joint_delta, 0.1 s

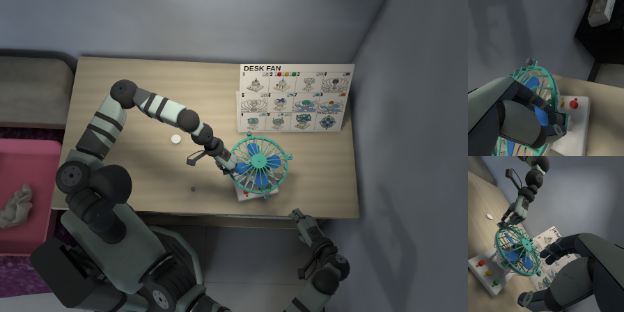R joints 152 75 41 92 48 -58 -115, 458 -329 310, 14 36 -92, 33 86 39, 52, tips 13 7 105, 20 72 105, 6 72 105, -8 34 55. L joints 98 27 93 104 58 -3 -80, 460 -24 180, 0 0 -100, -34 94 0, 11, tips 13 -23 105, 12 -55 106, 6 -38 55, -8 -35 49. Torso joints 702. Base. Camera 80 -349 1580, 29 23 -93, 72 -70 5

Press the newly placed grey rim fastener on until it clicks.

R500500500500500500500499t500500500i500500500m500500500r500500499 L500500500500500500500501t500499500i500499500m500499503r500501504 B500500500
